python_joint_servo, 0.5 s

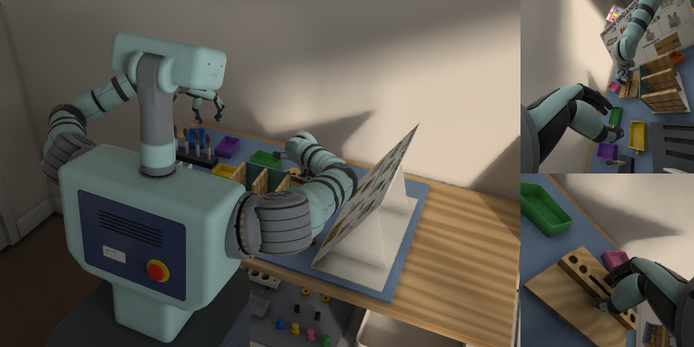R joints 77 23 -75 51 62 -63 81, 677 -81 827, 0 0 -100, 100 -9 0, 21, tips 13 22 104, 17 55 105, 3 56 105. L joints 59 59 -28 103 106 -86 23, 537 182 1047, 6 -7 -100, -64 76 -9, 35, tips 12 -15 105, 18 -64 106, 3 -63 106. Torso joints 246. Base. Camera -616 -499 1799, 75 33 -58, 42 -91 2
right.servo_j([1.346, 0.403, -1.304, 0.895, 1.086, -1.102, 1.408])
right.gripper.move(0.021)
right.move_thumb(0.013, 0.022, 0.104)
right.move_index(0.017, 0.055, 0.105)
right.move_middle(0.003, 0.056, 0.105)
left.servo_j([1.026, 1.029, -0.496, 1.802, 1.857, -1.498, 0.397])
left.gripper.move(0.035)
left.move_thumb(0.012, -0.015, 0.105)
left.move_index(0.018, -0.064, 0.106)
left.move_middle(0.003, -0.063, 0.106)
torso.move(0.246)
base.move(0.000, 0.000, 0.000)

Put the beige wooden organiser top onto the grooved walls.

right.servo_j([1.402, 0.587, -1.147, 1.077, 1.513, -1.207, 1.297])
right.gripper.move(0.006)
right.move_thumb(0.015, 0.041, 0.098)
right.move_index(0.017, 0.044, 0.102)
right.move_middle(0.004, 0.050, 0.103)
left.servo_j([1.027, 1.031, -0.496, 1.805, 1.858, -1.499, 0.399])
